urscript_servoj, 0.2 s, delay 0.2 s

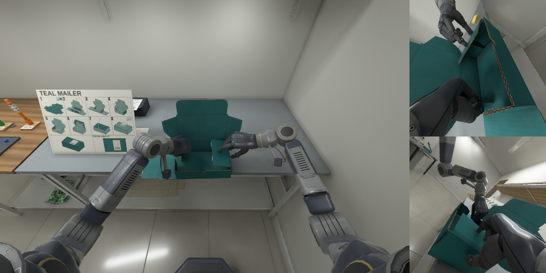R joints 39 43 -48 73 96 -81 -80, 523 -91 884, 14 50 -85, 0 86 51, 36, tips 15 10 125, 15 79 126, 6 44 74, -10 40 66, -21 39 59. L joints 40 39 -64 96 39 -66 -41, 552 109 845, 41 18 -90, -41 91 -1, 0, tips 15 -39 124, 17 -50 125, 6 -45 63, -10 -43 56, -22 -41 51. Torso joints 532. Base. Camera 114 0 1396, 71 0 -71, 1 -100 0
servoj([0.6770, 0.7446, -0.8334, 1.2775, 1.6722, -1.4193, -1.3938]) # right
rq_move(159) # right
set_thumb([0.015, 0.010, 0.125]) # right
set_index([0.015, 0.079, 0.126]) # right
set_middle([0.006, 0.044, 0.074]) # right
set_ring([-0.010, 0.040, 0.066]) # right
set_little([-0.021, 0.039, 0.059]) # right
servoj([0.7039, 0.6879, -1.1250, 1.6804, 0.6834, -1.1549, -0.7192]) # left
rq_move(255) # left
set_thumb([0.015, -0.039, 0.124]) # left
set_index([0.017, -0.050, 0.125]) # left
set_middle([0.006, -0.045, 0.063]) # left
set_ring([-0.010, -0.043, 0.056]) # left
set_little([-0.022, -0.041, 0.051]) # left
set_torso([0.532])
set_base([0.000, 0.000, 0.0000])

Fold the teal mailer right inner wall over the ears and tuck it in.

servoj([0.6371, 0.8065, -0.9167, 1.3278, 1.4920, -1.3911, -1.2704]) # right
rq_move(181) # right
set_thumb([0.015, 0.016, 0.125]) # right
set_index([0.015, 0.073, 0.126]) # right
set_little([-0.021, 0.039, 0.060]) # right
servoj([0.7019, 0.6871, -1.1274, 1.6690, 0.6856, -1.1528, -0.7238]) # left
set_thumb([0.025, -0.071, 0.108]) # left
set_index([0.023, -0.019, 0.108]) # left
set_little([-0.021, -0.041, 0.051]) # left
set_base([0.000, 0.000, 0.0004])
